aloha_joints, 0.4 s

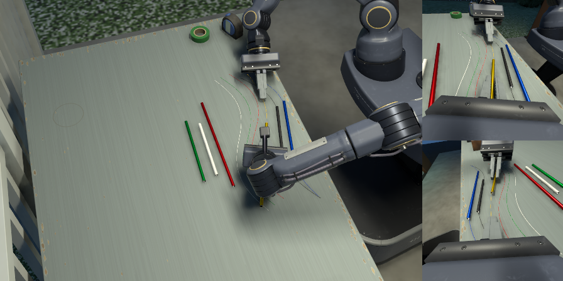R joints 40 34 25 111 42 38 54, 474 -162 15, 31 78 -55, 93 -37 0, 0. L joints -2 70 4 45 27 93 62, 557 -1 21, -46 -71 -53, -84 54 0, 8. Torso joints 395. Camera 1057 714 1196, -25 -54 -80, -90 44 -2
[-0.035, 1.224, 0.078, 0.793, 0.480, 1.623, 1.075, 0.07, 0.700, 0.595, 0.440, 1.941, 0.732, 0.657, 0.950, 0.00, 0.395]

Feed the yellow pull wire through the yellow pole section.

[-0.076, 1.064, 0.105, 1.204, 0.578, 1.256, 1.079, 0.05, 0.696, 0.596, 0.437, 1.942, 0.730, 0.649, 0.952, 0.04, 0.394]
